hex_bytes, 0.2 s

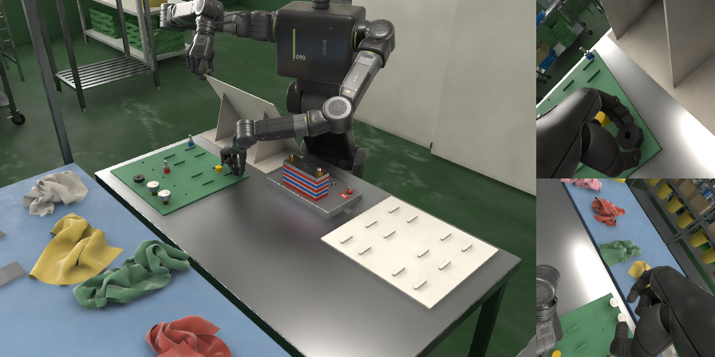R -209 581 1567, 0 100 0, -26 0 -97, 16, tips 17 25 106, 17 69 108, 7 43 74, -10 40 66, -21 39 60. L -129 938 1593, 0 100 0, 54 0 -84, 35, tips 15 -23 124, 24 -72 126, 6 -73 125, -10 -40 66, -21 -39 59. Base. Camera 968, -1 52 85, 100 2 0

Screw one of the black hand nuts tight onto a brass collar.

800800800800800800D38800800800800800800800800800800800800800800800800800800800800800D198027B17E77FB8467EF8008357F08008007E18028007F1800800800
